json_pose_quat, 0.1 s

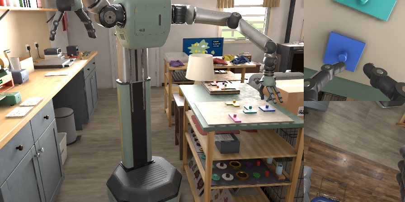R 431 -505 1294, 0 0 -100, 0 100 0, 126, tips 0 -75 145, 23 74 147, 0 74 147, -23 74 147. L 502 593 854, 0 0 -100, -98 20 0, 25, tips 0 23 145, 23 -103 129, 0 -20 147, -23 -102 129. Base. Camera 1422 -739 1365, -82 47 -33, 50 86 -2
{"right": {"position": [0.431, -0.505, 1.294], "rotation": [0.001, 0.000, -1.000, 0.000], "gripper": 0.126, "thumb": [0.000, -0.075, 0.145], "index": [0.023, 0.074, 0.147], "middle": [0.000, 0.074, 0.147], "ring": [-0.023, 0.074, 0.147]}, "left": {"position": [0.502, 0.593, 0.854], "rotation": [0.000, 0.631, -0.776, -0.002], "gripper": 0.025, "thumb": [0.000, 0.023, 0.145], "index": [0.023, -0.103, 0.129], "middle": [0.000, -0.020, 0.147], "ring": [-0.023, -0.102, 0.129]}, "base": [0.000, 0.000, 0.000]}

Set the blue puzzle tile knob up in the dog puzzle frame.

{"right": {"position": [0.430, -0.505, 1.294]}, "left": {"position": [0.522, 0.587, 0.852], "rotation": [-0.003, 0.631, -0.776, -0.001], "gripper": 0.026, "thumb": [0.000, 0.023, 0.144], "index": [0.023, -0.102, 0.129]}}
